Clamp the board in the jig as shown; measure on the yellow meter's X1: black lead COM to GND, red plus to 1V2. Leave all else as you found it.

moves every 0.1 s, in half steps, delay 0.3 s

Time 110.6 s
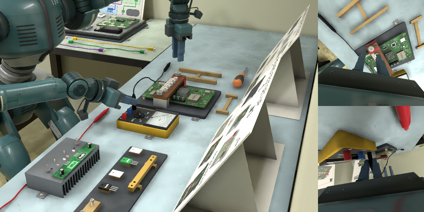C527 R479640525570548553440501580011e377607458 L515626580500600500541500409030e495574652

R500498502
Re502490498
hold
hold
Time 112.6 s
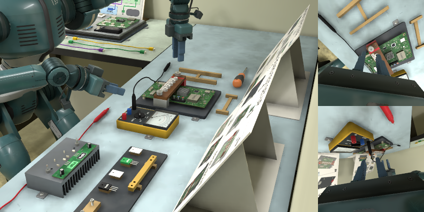C527 R470627518570548553440501580028e365599454 L515626580500600500541500409030e495574652

L500492502500488500500
L498486506500472500500
L496476510500454500500
L495470514500442500500
L495468516500432500500
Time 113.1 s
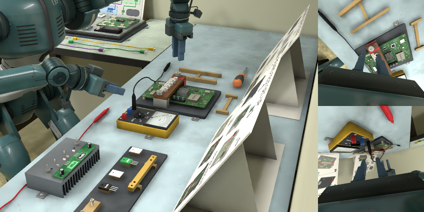C527 R470627518570548553440501580028e365599454 L515625581500600500550500414030e494574652

L495468518498428502500e489488517
L493472518498426502500
L491474520498424500500
L491478520496424500500
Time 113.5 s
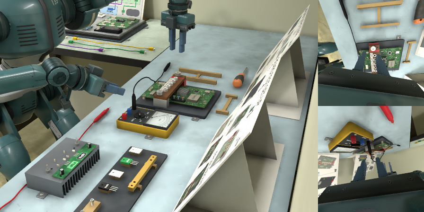C527 R470627518570548553440501580028e365599454 L514618584499600499585500447030e492572656

L491482522496426500500
L491486522496426500500
L493490522494426500500
L493494524494426498500
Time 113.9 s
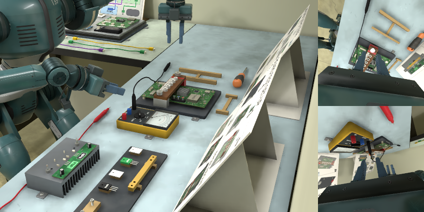C527 R470627518570548553440501580028e365599454 L512613589501600496600499501030e490573661

L493498524494424498500e481508529
L491502524494424496500e479510531
L493506526494426494500e481516527
L493510528494426492500e481520527
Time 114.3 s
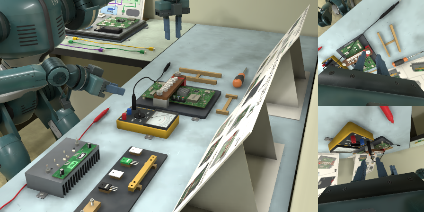C527 R470627518570548553440501580028e365599454 L510612594505600493584500555030e486575667

L495514528496426492500
L495520528496426490500
L495524528495426488500
L495528530497426488500
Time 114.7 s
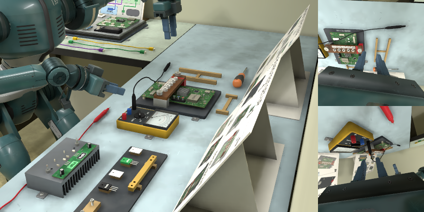C527 R470627518570548553440501580028e365599454 L509613600514599494542500591030e482579673

L495532530499426488500
L495538532501426486500
L497542532503428486500
L497548534507428488500
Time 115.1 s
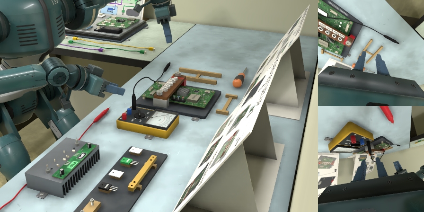C527 R470627518570548553440501580028e365599454 L508620606524597503488500599030e479583676

L495552532509426488500
L495556532511426485500e517492481
L495560532511430487500e521492473
L495558528514434489500e525496473
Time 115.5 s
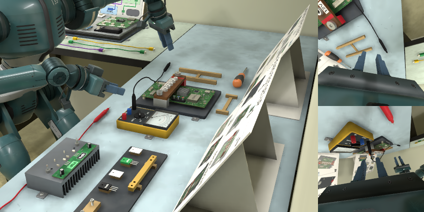C527 R470627518570548553440501580028e365599454 L507630613527593523437499578030e481584675

L495554524514442493500e525498471
L497542518510458496500e517498479
L497528512506472496500
L498514506502486498500
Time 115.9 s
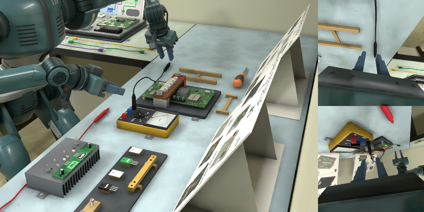C527 R470627518570548553440501580028e365599454 L506643620518588544408499539030e486582669

hold
L500500500500500500500
hold
hold
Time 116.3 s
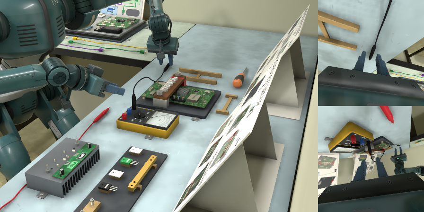C527 R470627518570548553440501580028e365599454 L506646621514586548404500527030e487582667

L500498502500500500492
L500500506
L500500510
L501500512
L501500512500498500500
L498502510
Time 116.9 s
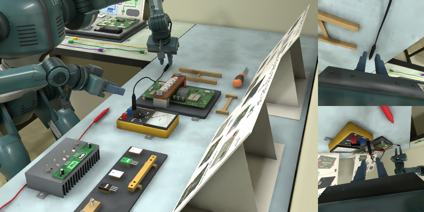C527 R470627518570548553440501580028e365599454 L506646622514586548404500527022e486583668

L500502510
L500504510
L500504510500498500500
L500508510
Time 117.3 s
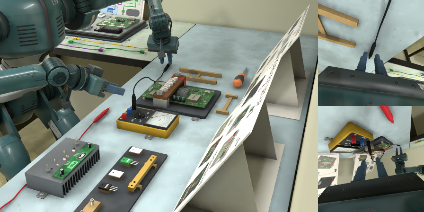C527 R470627518570548553440501580028e365599454 L505647625513586548403500526022e485584670

L500510508
L500510506
L502508506
L502510506
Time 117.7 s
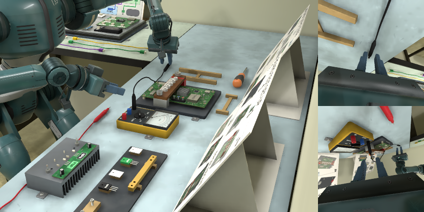C527 R470627518570548553440501580028e365599454 L506648627513586549403500525022e483585672

L502510506
L500510506
L500510506
L502510504
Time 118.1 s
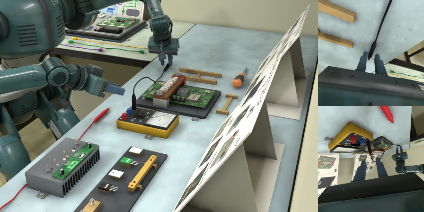C527 R470627518570548553440501580028e365599454 L506650628513586549403500525022e483585673

L502510504
L502510506
L500508506
L500508506
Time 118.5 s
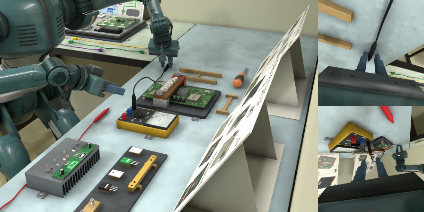C527 R470627518570548553440501580028e365599454 L506652629513586549403500525022e482586673

L500500500
hold
hold
hold
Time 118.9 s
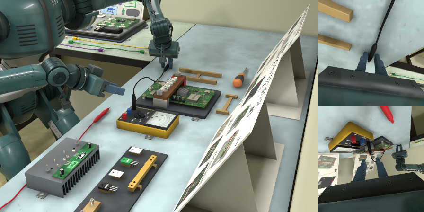C527 R469627518570548553440501580028e365599454 L506653630513586549403500525021e482586673

hold
hold
L500500500500500500478
hold
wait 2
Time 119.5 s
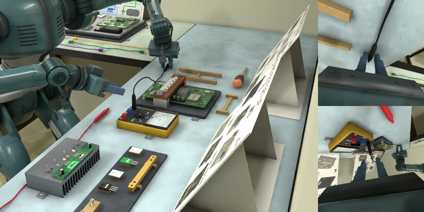C527 R470627518570548553440501580028e365599454 L506653630513586549403500525022e482586673

L500494500
L500476500
L496458494494500500500
L487452481482496505500
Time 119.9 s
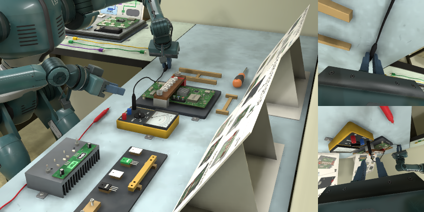C527 R470627518570548553440501580028e365599454 L506653630512586549403500525011e482586673

L476452463468492507500
L469452437454488510500
L466450417446486512500
L472452405444486510500
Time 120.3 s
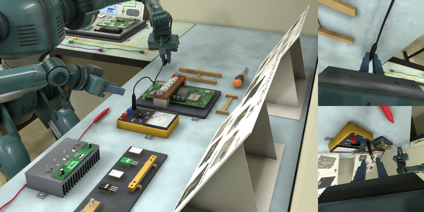C527 R470627518570548553440501580028e365599454 L505644627510591540403500523011e478587677

L478454399446488508500
L483456397448488508500
L489458394448488506500
L495460392446488504500
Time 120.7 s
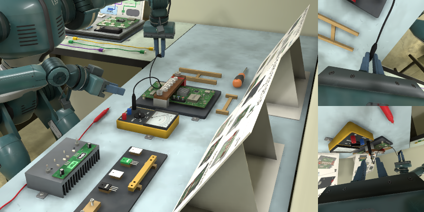C527 R470627518570548553440501580028e365599454 L498634609501600503401501513011e477586678

L503464390444488502500
L513468389442486503500
L521472393440486501500
L534480402438486499500
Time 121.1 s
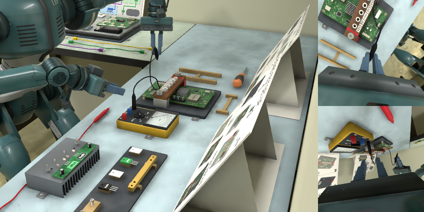C527 R470627518570548553440501580028e365599454 L496624586499594465400501504011e479584676

L540492418440486497500
L543502442446486496500
L539512466458490496500
L525522487478494497500
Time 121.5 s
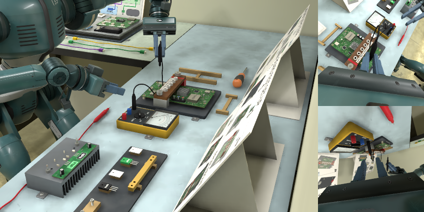C527 R470627518570548553440501580028e365599454 L502619564504570429400500494011e480585675

L512524497492496498500
hold
L500504500
hold
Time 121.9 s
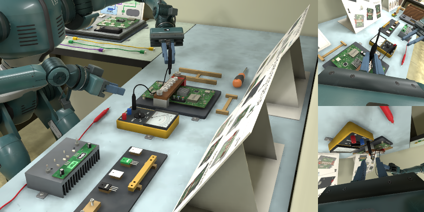C527 R470627518570548553440501580028e365599454 L509622558511551414401500488011e480587676

hold
L500502500
hold
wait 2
L500502502
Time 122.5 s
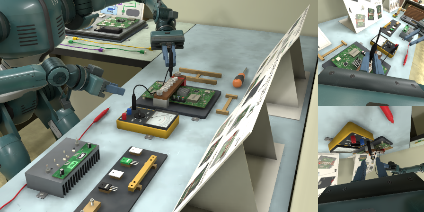C527 R470627518570548553440501580028e365599454 L509623558511550414401501487011e480587676

L500506506
L500508508
L500508508
L500508504
L500510502
L500512500
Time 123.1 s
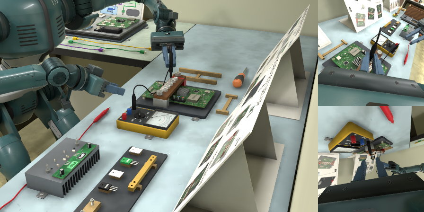C527 R470627518570548553440501580028e365599454 L509624559511550414401501487011e479588677

L500510500
L500510500
L500512500
L500512500
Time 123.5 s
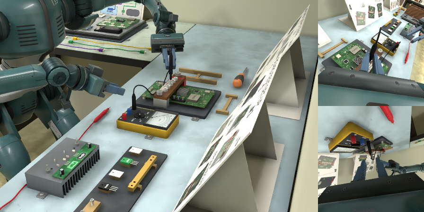C527 R470627518570548553440501580028e365599454 L509627559511550414401501487011e479588677

L500510500
L500510500
L500512500
L500512500
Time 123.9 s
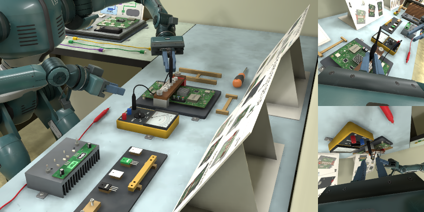C527 R470627518570548553440501580028e365599454 L509629559511550414401501487011e479588676

L500514500
L500512500
L500510500
L500510500
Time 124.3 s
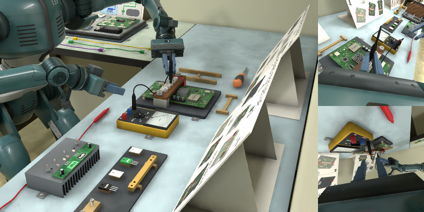C527 R470627518570548553440501580028e365599454 L509632560511550414401501487011e479588676

L500512500
L500512500
L500514500
L500518500
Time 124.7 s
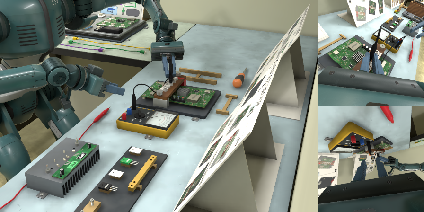C527 R470627518570548553440501580028e365599454 L509634560511550414401501487011e480589676

L500524500
hold
L502502500500500500500
L502502498502500502500
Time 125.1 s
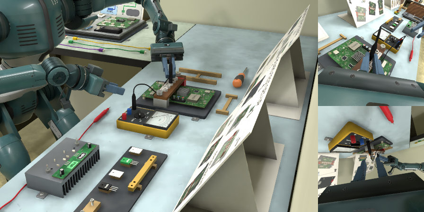C527 R469627518570548553440501580028e365599454 L509634560512549413401501487011e480589676

hold
hold
hold
hold
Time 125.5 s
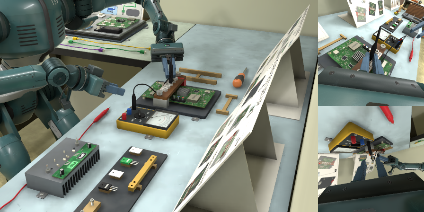C527 R470628518570548553440501580028e365599454 L509634560512548413401501487011e479589676

L500500500500500500500
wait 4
L500500500500500500517
hold
hold
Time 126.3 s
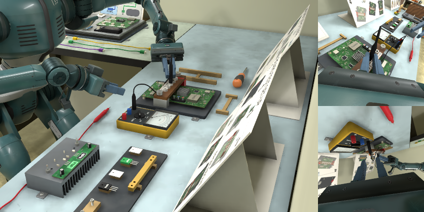C527 R470627518570548553440501580028e365599454 L509634560512548413401501487011e479589676

hold
hold
hold
hold
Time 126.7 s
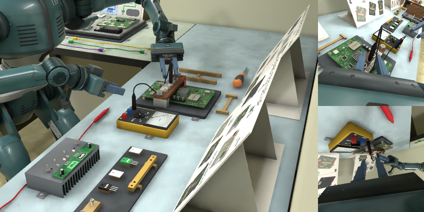C527 R470627518570548553440501580028e365599454 L509634560512548413401501487028e479589676

hold
R498504498496512506503 L499492516504502502500
R498506496491524514500 L495480534
R496504494487538523500e522492501 L492462546
R494506490485550529500 L492452548
R489506484487560533500 L496454536
R485506483490566536500 L499462520
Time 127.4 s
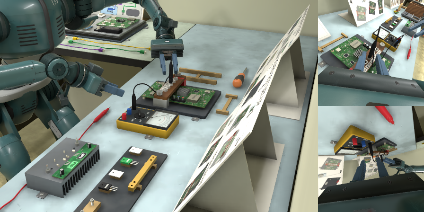C527 R469628517572558538453500588031e368597454 L508630566511550414401500487028e474589681

R481510485494568540500 L500478506
R477510487500566542500e581470528
R473510489506566542500e574472533
R472512493510566542500e563478531 L500500500e500502500
